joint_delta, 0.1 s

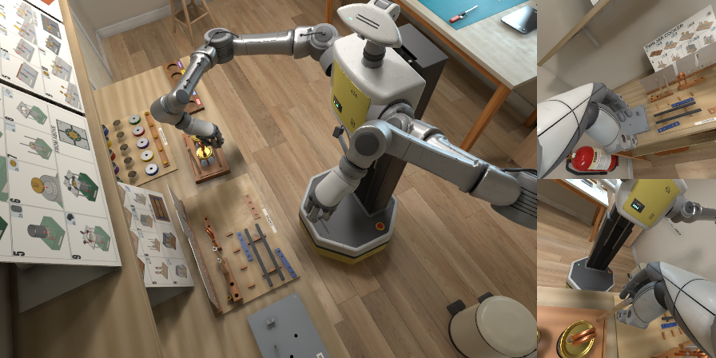R joints 80 47 -63 83 127 -100 -92, 608 -155 1034, 0 0 -100, -87 50 0, 20, tips 16 33 134, 26 69 135, 7 69 135, -11 43 71. L joints 47 115 -8 144 100 -82 75, 426 361 1255, 0 0 -100, -96 -27 0, 35, tips 14 -25 134, 26 -77 136, 7 -77 135, -11 -43 71. Torso joints 726. Base. Camera 657 691 2061, -15 -50 -85, -91 41 -8

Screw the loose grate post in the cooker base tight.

R501500500499500500502496t501504500i500498500m500497500r499500500 L500500500500500500500499t499500500i500501500r500500500 B500500500
